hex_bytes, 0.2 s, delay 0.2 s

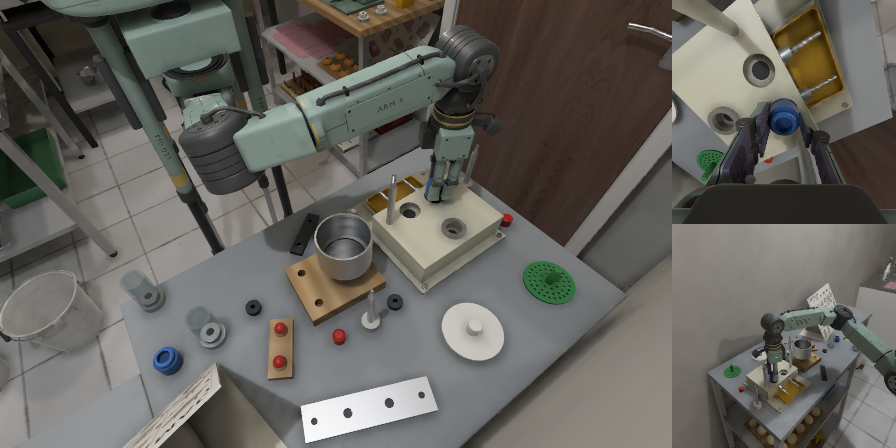R 168 510 496, 1 100 0, -7 0 100, 38. Base. Camera 609, -4 78 62, 100 6 0

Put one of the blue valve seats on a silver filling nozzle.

80080083D800800800C1E800800800
